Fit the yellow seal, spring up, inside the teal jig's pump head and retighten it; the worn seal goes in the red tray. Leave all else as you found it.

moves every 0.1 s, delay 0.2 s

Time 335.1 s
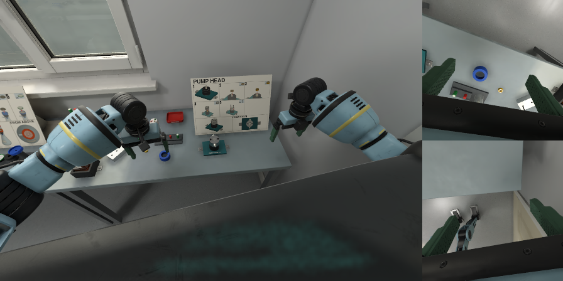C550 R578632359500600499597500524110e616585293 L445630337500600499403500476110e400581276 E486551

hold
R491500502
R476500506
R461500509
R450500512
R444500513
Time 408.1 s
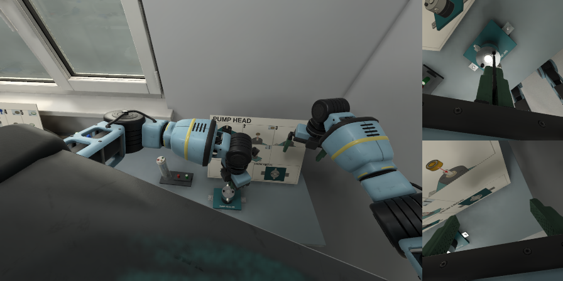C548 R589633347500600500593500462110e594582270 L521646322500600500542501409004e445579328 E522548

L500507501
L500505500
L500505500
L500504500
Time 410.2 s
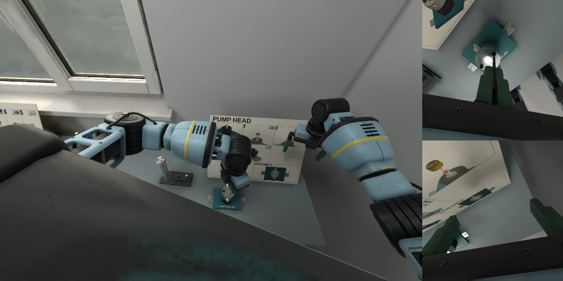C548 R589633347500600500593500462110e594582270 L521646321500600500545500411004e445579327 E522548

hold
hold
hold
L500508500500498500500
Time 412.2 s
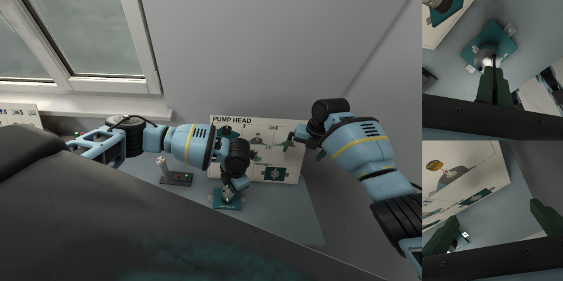C548 R589633347500600500593500462110e594582270 L521651321500600500548500412004e445582326 E522548

L500501500
hold
hold
L502501498500476500500
L503501496499451500500e502510495
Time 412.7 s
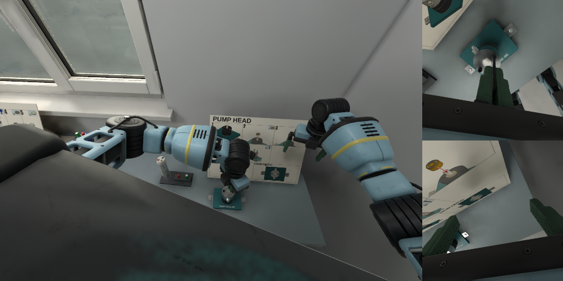C548 R589633347500600500593500462110e594582270 L521652321500600500548500412004e445582326 E522548

L505501497499441499500
L505501498499440499500
L506501499500440499500
L506501500500440500500
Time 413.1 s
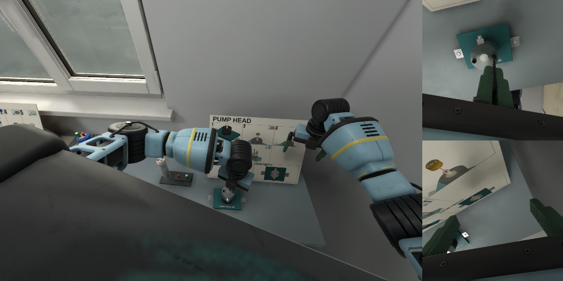C548 R589633347500600500593500462110e594582270 L522652320500600500592500461004e446586324 E522548

L505501501500441500500
L505501503500441499500
L504501504500441499500
L503501505500441499500
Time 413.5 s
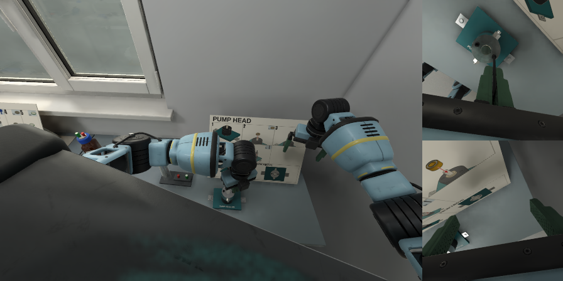C548 R589633347500600500593500462110e594582270 L524652320499600500588500547004e448593320 E522548

L502501505500441499500
L501501506500441499500
L499501506499440500500e503513488
L498501506499440500500e503512488
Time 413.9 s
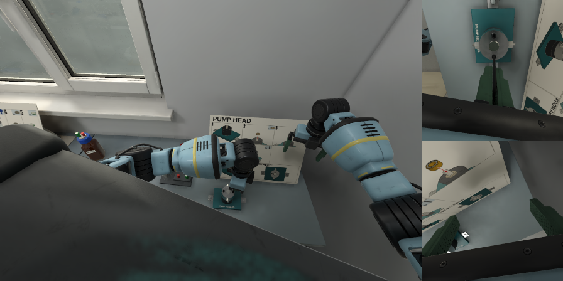C548 R589633347500600500593500462110e594582270 L526652322500600500520500598004e449599314 E522548

L497501505500441500500
L496501504500441500500
L495501503500441500500
L494501503500441500500
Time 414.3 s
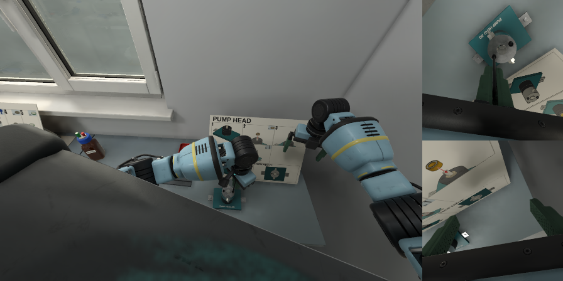C548 R589633347500600500593500462110e594582270 L525652325500600500437500578004e451605309 E522548

L494501501500441500500
L494501500499441500500
L494501499499441500500e507514478
L494501498499441500500
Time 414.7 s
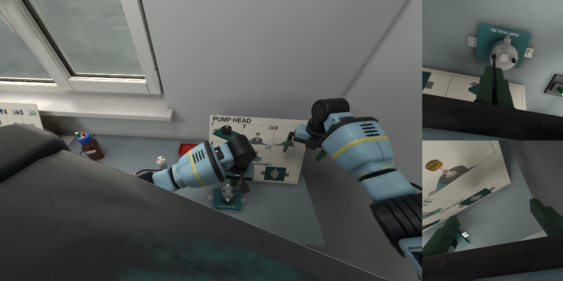C548 R589633347500600500593500462110e594582270 L523652325500600500400500501004e452612300 E522548

L494501497500441500500
L495500496500445501500
L497497497500467501500
L499494499500495501500
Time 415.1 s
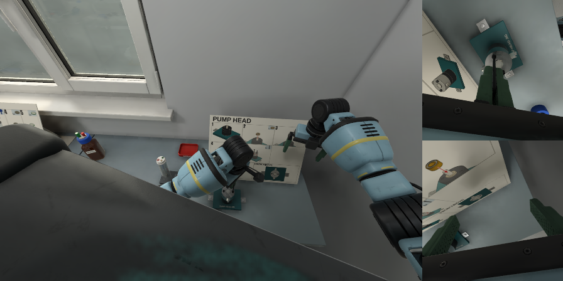C548 R589633347500600500593500462110e594582270 L521652324501600500435501424004e456618289 E522548

L501494502500526500500
L504497504500549500500e488488527
L505500504500558500500e486485531
L506500502499559500500
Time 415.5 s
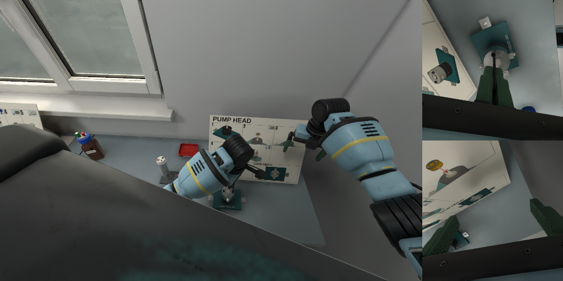C548 R589633347500600500593500462110e594582270 L521650325500600501430500429004e458619288 E522548

L506500500499559500500
L506499500500560500500
L505499499500560500500
L505500498500559500500
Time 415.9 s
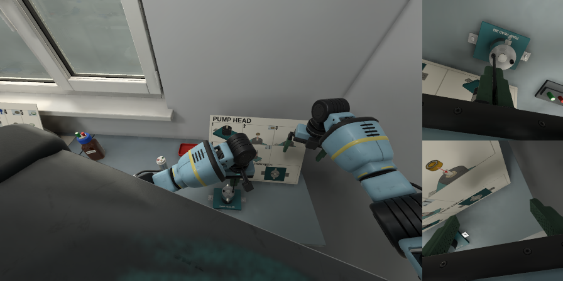C548 R589633347500600500593500462110e594582270 L523650325500600500400500509004e453613299 E522548

L504500497500559501500
L504500495500559501500
L503500495500559500500
L502500495500559500500
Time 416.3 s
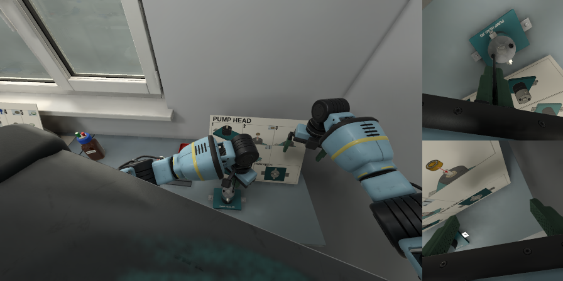C548 R589633347500600500593500462110e594582270 L525650324499600500444500583004e451606308 E522548

L500499495500560500500
L499500494500560500500
L498500495500559500500
L496500496500559501500
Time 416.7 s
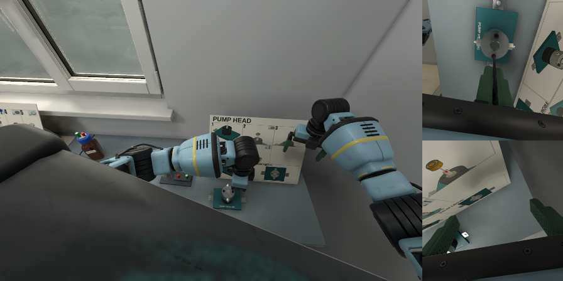C548 R589633347500600500593500462110e594582270 L526650322500600500529500596004e450600314 E522548

L496500497500560501500
L495500497500559500500
L495499498500559500500
L495499500500560500500
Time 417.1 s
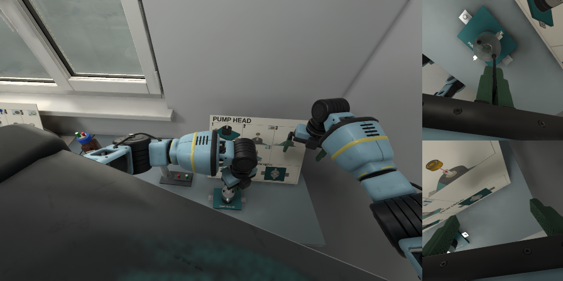C548 R589633347500600500593500462110e594582270 L524650320499600500593501538004e448593319 E522548

L495500502500560500500
L495501502500559500500
L495500502500559500500
L496500504501555501500
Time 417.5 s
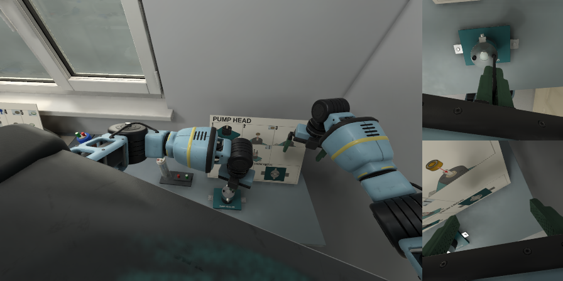C548 R589633347500600500593500462110e594582270 L522650320500600500588500452004e446586324 E522548

L498501503501535500500
L500502501500513500500
L500504500
L500505500
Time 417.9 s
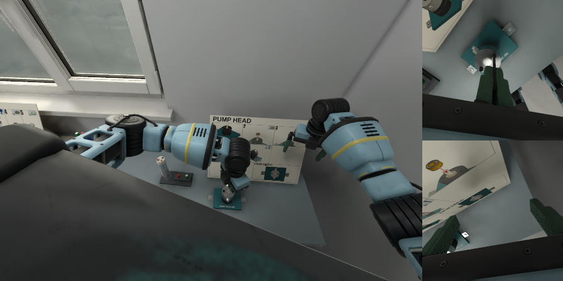C548 R589633347500600500593500462110e594582270 L521650321500600500542500409004e445581326 E522548

L500504499
hold
hold
hold
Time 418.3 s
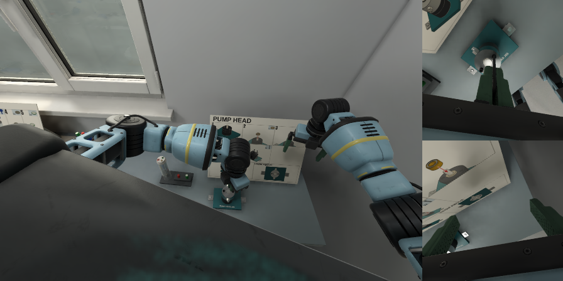C548 R589633347500600500593500462110e594582271 L521651322500600501542500409004e446581327 E522548

L500500499
L500498499
L500498500
hold
L500503500
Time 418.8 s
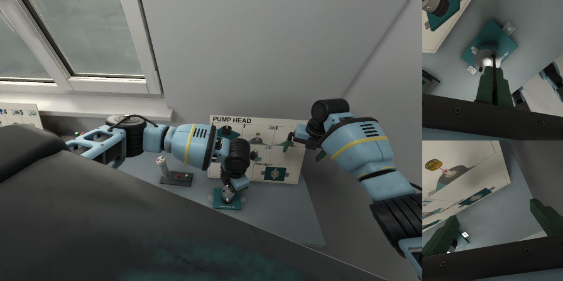C548 R589633347500600500593500462110e594582270 L521651321500600500542500409004e445581326 E522548

L500505500
L500504500
hold
hold
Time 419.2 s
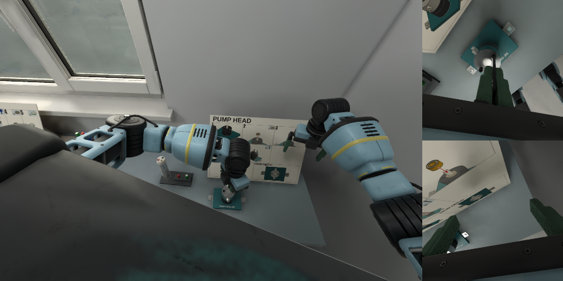C548 R589633347500600500593500462110e594582270 L521651322500600500542500409004e446581326 E522548

hold
L500495500
L500487500
L500483501
L500486500
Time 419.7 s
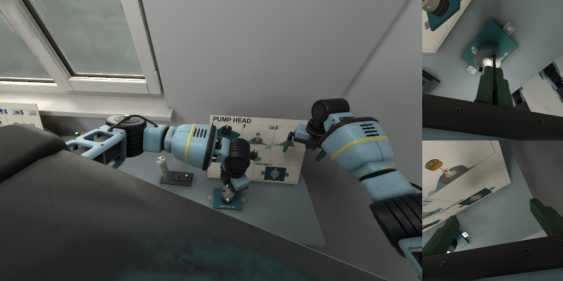C548 R589633347500600500593500462110e594582270 L520651321500600500542500409004e445581326 E522548

hold
L500500500
L500503500
hold
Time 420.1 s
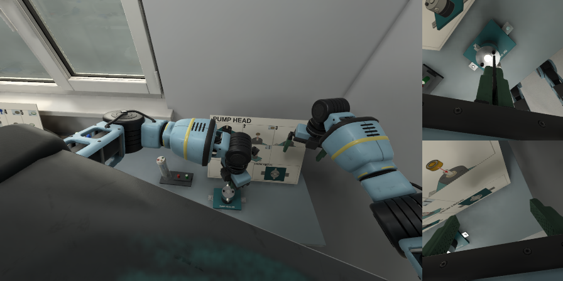C548 R589633347500600500593500462110e594582270 L521645322500600500542500409004e445579328 E522548

hold
hold
L500508499500494500500
L500515499500488500500
L500514499500491500500e501505498
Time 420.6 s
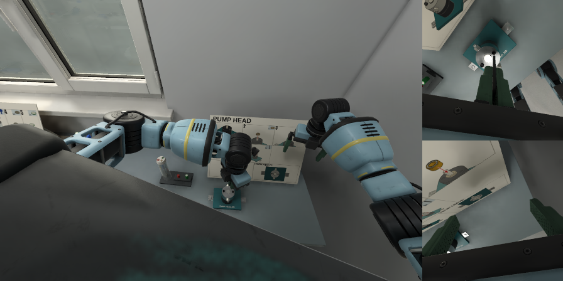C548 R589633347500600500593500462110e594582270 L521646321500600500542500409004e445579327 E522548

L500507500
L500504500
L500505500
L500504500
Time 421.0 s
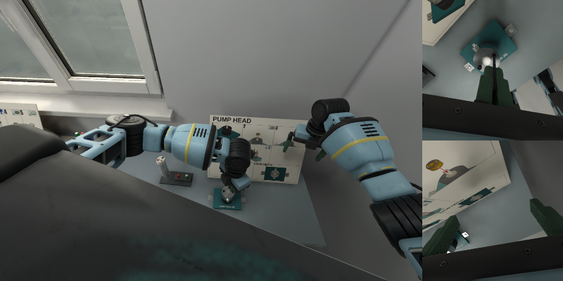C548 R589633347500600500593500462110e594582270 L521650321500600500552500415004e446581326 E522548

hold
hold
L502501498500475500500
L504501496500451499500
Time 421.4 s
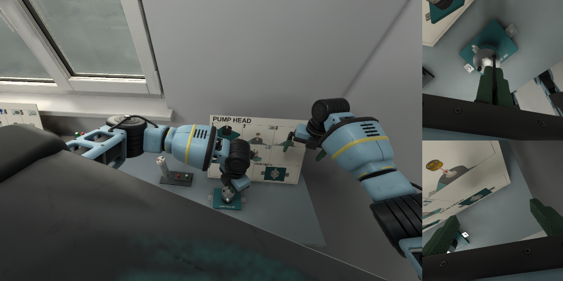C548 R589633347500600500593500462110e594582270 L521652321500600500552500415004e446582326 E522548

L505501497500442499500
L505501498499441499500
L506501499499441499500
L506501500500441499500
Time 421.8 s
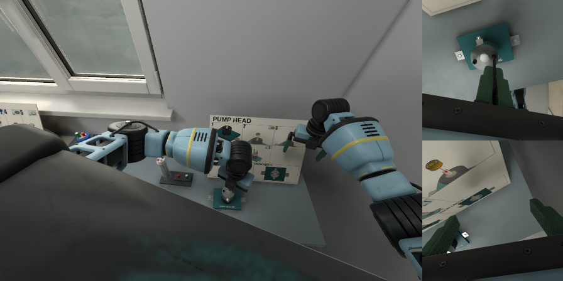C548 R589633347500600500593500462110e594582270 L522652320500600501590501456004e446586324 E522548

L506500502500441499500
L505500503499442499500
L504500504499442499500
L503501505500441500500
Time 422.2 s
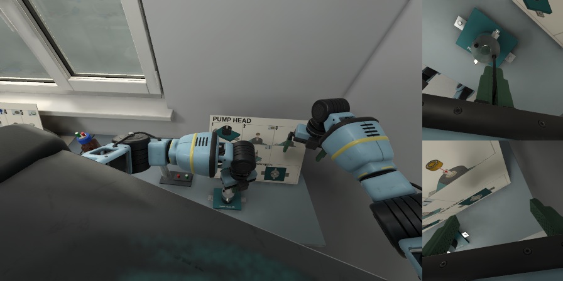C548 R589633347500600500593500462110e594582270 L524652320500600500591500541004e448593319 E522548

L502501505500441500500e504512490
L501501506500441500500
L499501506500442500500
L498501506500442500500
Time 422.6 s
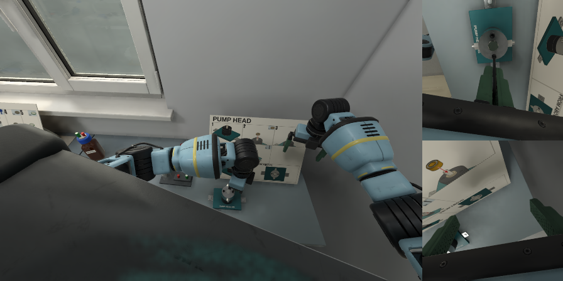C548 R589633347500600500593500462110e594582270 L526652322500600500528500596004e450599315 E522548

L497500505500441500500
L496500505500441500500
L495500503500442500500
L494500503500442499500
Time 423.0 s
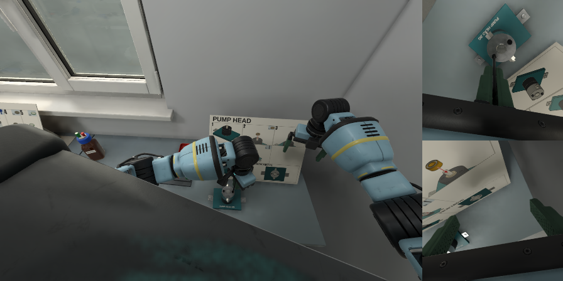C548 R589633347500600500593500462110e594582270 L525652324500600500435500576004e451607306 E522548

L493501501500442500500
L493501500499441500500e505513480
L494501499499441500500
L494501498500442500500
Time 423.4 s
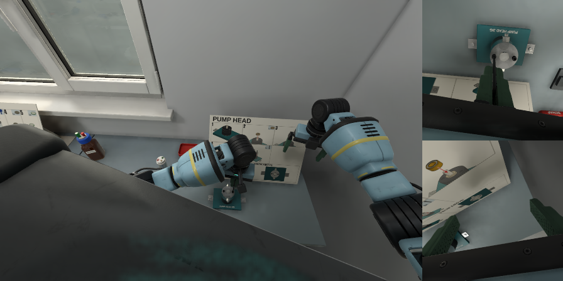C548 R589633347500600500593500462110e594582270 L523652325500600500401500511004e453613300 E522548

L495500497500442500500
L495500496500446500500
L497497497499468500500
L499494500499495501500
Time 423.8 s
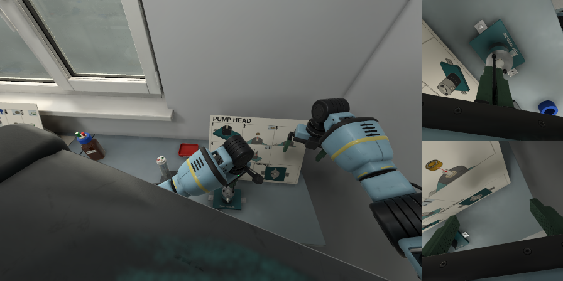C548 R589633347500600500593500462110e594582270 L521652325501600500428501431004e456618289 E522548

L501495502500526501500e494493518
L504497503500548500500e487488527
L505500503500558500500e487486528
L506499503500559500500e490485527
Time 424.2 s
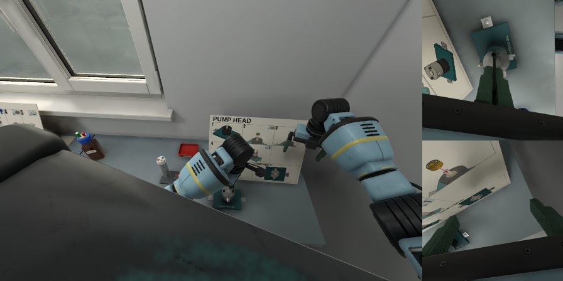C548 R589633347500600500593500462110e594582270 L521650325500600500437500422004e458619288 E522548

L506501501500559500500
L506500500500559500500
L506499499500560500500
L506499497500560501500
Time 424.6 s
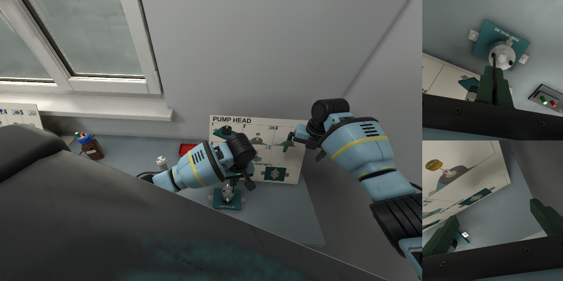C548 R589633347500600500593500462110e594582270 L523650325500600500400500498004e453613300 E522548

L504500496500559501500
L504500496500559500500
L502500495500559500500
L502500494500559501500
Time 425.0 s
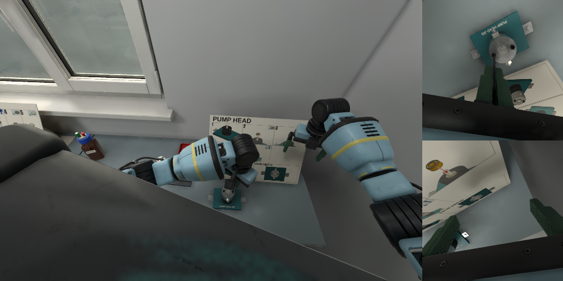C548 R589633347500600500593500462110e594582270 L525650324500600500436499576004e451606308 E522548

L500500494500559501500
L499499495500560500500
L498499495500560500500
L497500496500559501500
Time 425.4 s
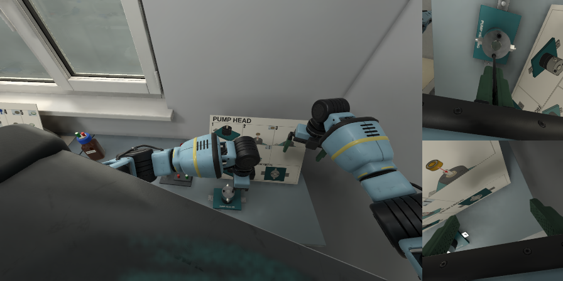C548 R589633347500600500593500462110e594582270 L526650322499600500518500598004e450599314 E522548

L496500496500559501500
L495500497500559500500
L494500499500559500500
L494500500500560501500
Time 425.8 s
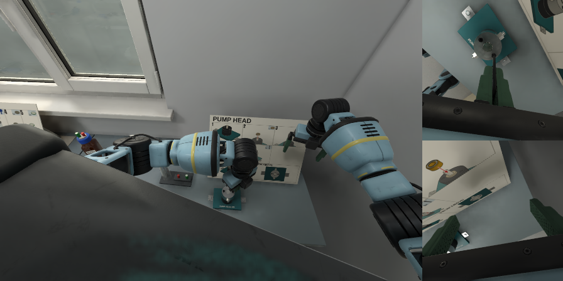C548 R589633347500600500593500462110e594582270 L525650320500600500588500548004e448593320 E522548

L494500501500560501500
L495500502500559500500
L496500503500559500500
L496500504500555500500
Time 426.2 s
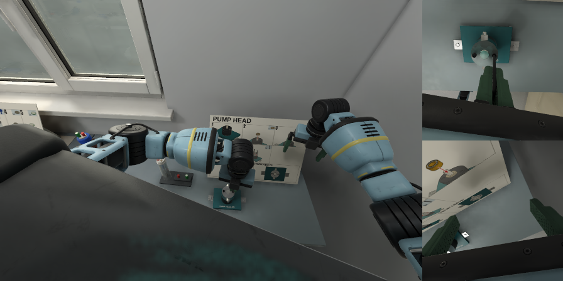C548 R589633347500600500593500462110e594582270 L522650320500600500593500462004e446586324 E522548

L498501503500535500500
L499502501500513500500
L500504500
L500505500
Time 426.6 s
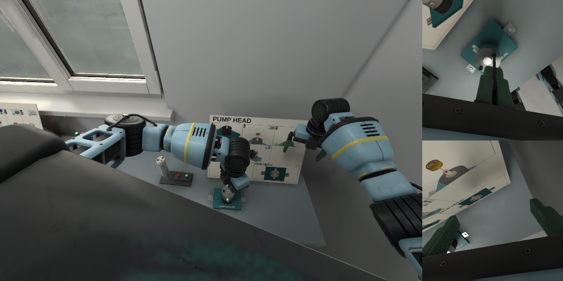C548 R589633347500600500593500462110e594582270 L520650321500600500544500410004e445581327 E522548

L500504500
hold
hold
L500500500
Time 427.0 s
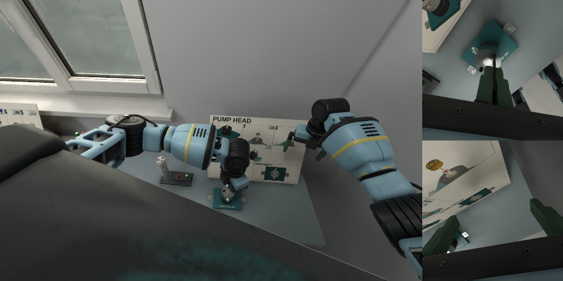C548 R589633347500600500593500462110e594582270 L520651322500600500542500409004e445581327 E522548

L501497500
hold
L500499500
L500503500
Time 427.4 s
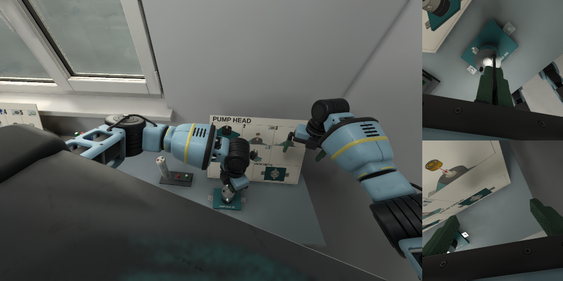C548 R589633347500600500593500462110e594582270 L520650321500600500542500409004e445581326 E522548

L500505500
L500504500
hold
hold
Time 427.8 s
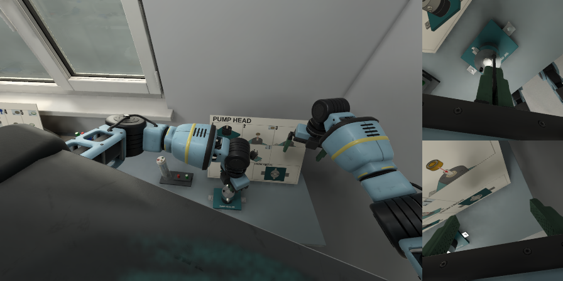C548 R589633347500600500593500462110e594582270 L521651322500600500542500409004e446581327 E522548

hold
L500495500
L500487500
L500483500
L500486500
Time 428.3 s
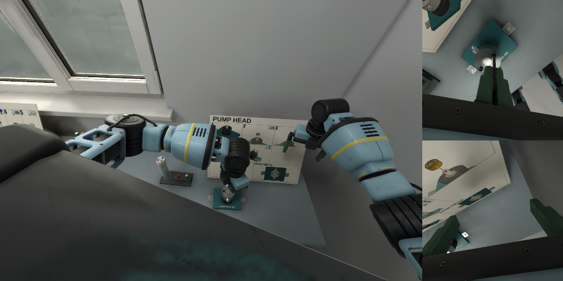C548 R589633347500600500593500462110e594582270 L520649321500600500542500409004e445581326 E522548

hold
L500500500
L499503500
hold
